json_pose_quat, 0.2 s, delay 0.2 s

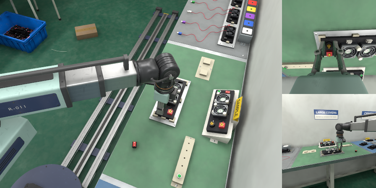R 429 -494 38, 0 0 -100, 100 1 0, 24. Base. Camera -75 -612 796, 56 23 -79, 37 -93 0
{"arm": {"position": [0.429, -0.494, 0.038], "rotation": [0.002, 0.704, 0.710, 0.000], "gripper": 0.024}, "base": [0.000, 0.000, 0.000]}

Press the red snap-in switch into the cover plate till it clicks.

{"arm": {"position": [0.429, -0.493, 0.050], "gripper": 0.033}}
